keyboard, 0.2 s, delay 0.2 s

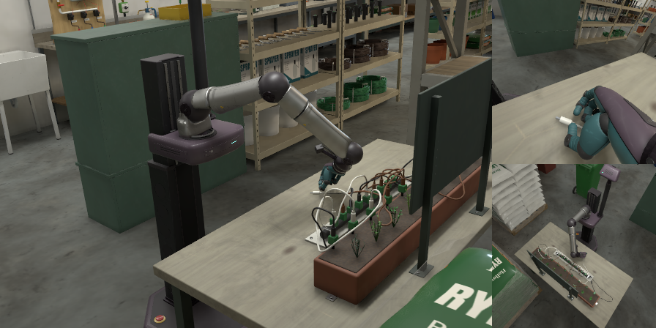R 229 818 1727, -43 90 4, 11 0 99, 6, tips 17 32 106, 18 62 108, 6 44 74, -10 40 66, -21 39 60. Base. Camera 845, -2 38 93, 100 6 0

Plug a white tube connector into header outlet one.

> f8 w1
